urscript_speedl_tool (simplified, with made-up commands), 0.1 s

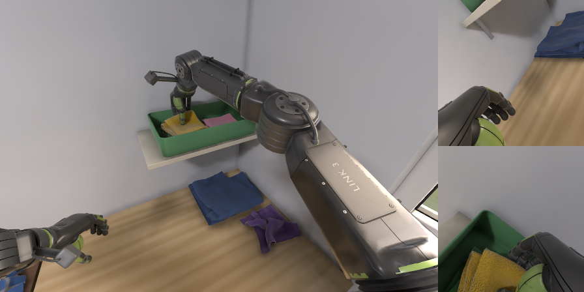R -144 249 588, -3 100 5, -47 -6 88, 36, tips 15 21 124, 22 73 126, 4 71 125, -13 70 122, -28 73 110. L -327 461 245, 0 100 9, -4 9 -99, 50, tips 15 -14 124, 21 -79 125, 4 -80 126, -12 -80 122, -28 -81 109. Base. Head -18 32. Camera 1462, 0 53 85, 100 0 0

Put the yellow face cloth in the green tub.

right: speedl(in_tool([0.005, 0.015, -0.003, -0.08, 0.04, 0.00]), a=5)
right: rq_move(132)
right: set_thumb([0.000, 0.000, 0.000])
right: set_index([-0.001, -0.025, 0.011])
right: set_middle([-0.004, -0.010, 0.005])
right: set_ring([0.005, 0.021, -0.003])
right: set_little([0.007, 0.029, -0.006])
left: speedl(in_tool([0.000, 0.000, 0.000, 0.00, 0.00, 0.00]), a=5)
left: rq_move(122)
left: set_thumb([0.000, 0.000, 0.000])
left: set_index([0.000, 0.000, 0.000])
left: set_middle([0.000, 0.000, 0.000])
left: set_ring([0.000, 0.000, 0.000])
left: set_little([0.000, 0.000, 0.000])
set_base([0.000, 0.000, 0.00])
set_head([0.00, 0.00])
